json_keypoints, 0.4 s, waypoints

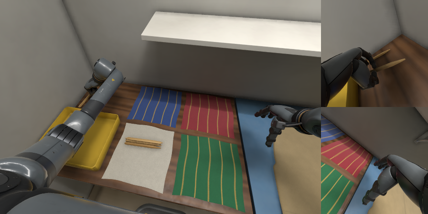R 462 -294 187, 0 0 -100, 100 -1 0, 96, tips 17 -13 122, 29 106 123, 6 107 125, -18 107 121. L 620 466 52, 2 -2 -100, 5 -100 2, 0, tips 17 -34 107, 25 -56 109, 6 -45 65, -13 -42 58. Base. Head 11 50. Camera 125 15 628, 62 13 -77, 20 -98 0
{"right": {"points": [461.1, -294.0, 306.6, 403.5, -293.8, 186.4, 519.5, -294.8, 186.8], "thumb": [16.8, -12.7, 121.9], "index": [29.1, 106.0, 123.5], "middle": [5.6, 107.0, 124.6], "ring": [-18.0, 106.8, 121.1]}, "left": {"points": [617.0, 468.4, 171.4, 620.4, 456.0, 51.7, 619.4, 476.0, 51.3], "thumb": [17.1, -34.3, 107.1], "index": [24.8, -56.0, 108.7], "middle": [5.6, -44.8, 65.1], "ring": [-13.5, -42.0, 57.9]}, "base": [0.0, 0.0, 0.000], "head": [0.199, 0.881]}

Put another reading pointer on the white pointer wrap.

{"left": {"points": [577.5, 315.1, 192.8, 575.6, 303.7, 72.9, 582.6, 322.4, 72.7], "thumb": [17.8, -36.5, 105.9], "index": [24.8, -52.1, 106.6], "middle": [5.6, -44.6, 65.5], "ring": [-13.3, -41.7, 58.0]}}
